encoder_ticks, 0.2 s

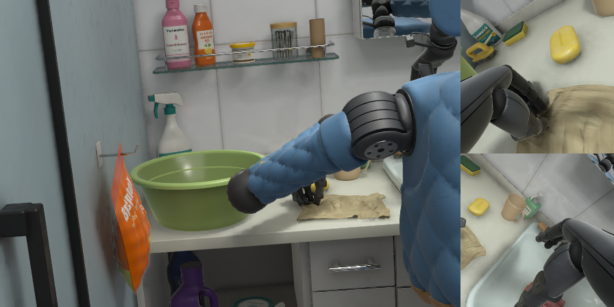R joints 120 14 -80 111 -103 101 -86, 463 9 255, 0 0 -100, 100 0 0, 96, tips 17 -13 122, 29 106 123, 6 107 125, -18 107 121. L joints 56 46 -51 117 28 -101 78, 551 278 17, 0 0 -100, -87 -50 0, 11, tips 17 -31 124, 25 -59 125, 6 -58 125, -13 -56 121. Torso joints 265. Camera -1225 650 567, 97 -10 -22, -12 -99 -8
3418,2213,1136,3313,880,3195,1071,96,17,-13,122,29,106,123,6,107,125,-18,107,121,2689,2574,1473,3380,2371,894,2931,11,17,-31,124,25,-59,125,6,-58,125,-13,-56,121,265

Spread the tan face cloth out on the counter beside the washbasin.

3418,2213,1136,3312,880,3195,1070,96,17,-13,122,29,106,124,6,107,125,-18,107,121,2687,2573,1471,3384,2372,889,2933,1,17,-36,124,24,-53,125,6,-52,125,-13,-51,121,265
